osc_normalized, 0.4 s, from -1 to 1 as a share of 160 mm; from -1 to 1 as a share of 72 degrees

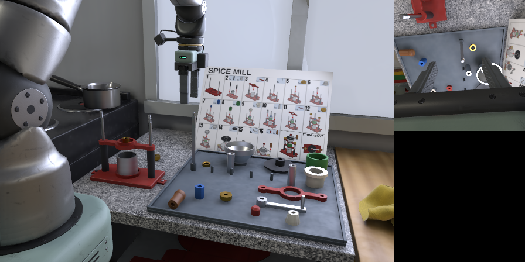R 575 -72 224, 0 1 -100, 100 0 0, 73. Camera -289 -352 414, 91 27 -30, 29 -96 1

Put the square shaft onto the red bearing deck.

[0.033, -0.051, -0.030, 0.000, 0.000, 0.000, -0.33]
